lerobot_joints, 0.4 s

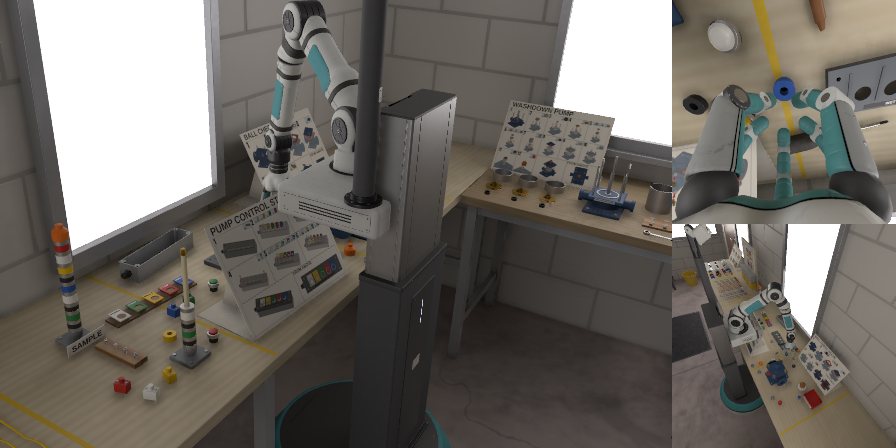R joints 26 45 120 1 15 -50, 437 -179 836, 0 1 -100, 92 39 0, 40, tips 0 -28 147, 27 -9 147, 16 23 147, -17 23 147, -27 -9 147. Torso joints 778. Base. Camera -692 1415 1744, 45 -78 -43, -86 -51 4
{"j1.pos": 25.6, "j2.pos": 44.7, "j3.pos": 120.4, "j4.pos": 0.8, "j5.pos": 15.2, "j6.pos": -49.6, "grip.pos": 26, "thumb_x.pos": 0.0, "thumb_y.pos": -28.5, "thumb_z.pos": 146.6, "index_x.pos": 27.0, "index_y.pos": -8.6, "index_z.pos": 146.6, "middle_x.pos": 16.3, "middle_y.pos": 22.7, "middle_z.pos": 146.8, "ring_x.pos": -16.8, "ring_y.pos": 22.6, "ring_z.pos": 146.7, "little_x.pos": -27.2, "little_y.pos": -8.8, "little_z.pos": 146.8, "t1.pos": 778.1, "forward.pos": 0.0, "left.pos": 0.0, "turn_left.pos": 0.0}

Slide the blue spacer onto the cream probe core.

{"j1.pos": 26.2, "j2.pos": 49.1, "j3.pos": 121.2, "j4.pos": 1.2, "j5.pos": 9.9, "j6.pos": -50.7, "grip.pos": 26, "thumb_x.pos": 0.0, "thumb_y.pos": -28.5, "thumb_z.pos": 146.6, "index_x.pos": 27.3, "index_y.pos": -8.6, "index_z.pos": 147.2, "middle_x.pos": 16.7, "middle_y.pos": 23.3, "middle_z.pos": 147.0, "ring_x.pos": -17.1, "ring_y.pos": 22.8, "ring_z.pos": 146.8, "little_x.pos": -27.5, "little_y.pos": -8.8, "little_z.pos": 146.9, "t1.pos": 778.1, "forward.pos": 0.0, "left.pos": 0.0, "turn_left.pos": 0.0}
